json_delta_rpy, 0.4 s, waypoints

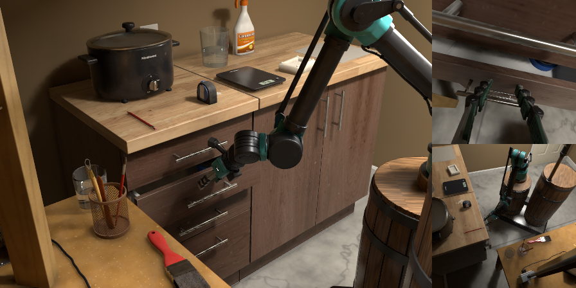R 290 666 676, 48 48 -74, 71 -71 0, 53. Camera -970 494 1441, 89 11 -45, 11 -99 -2

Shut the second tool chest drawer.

{"arm": {"position": {"x": 29.6, "y": 29.1, "z": 0.0}, "rotation": {"roll": 1.0, "pitch": -1.0, "yaw": 0.0}}}
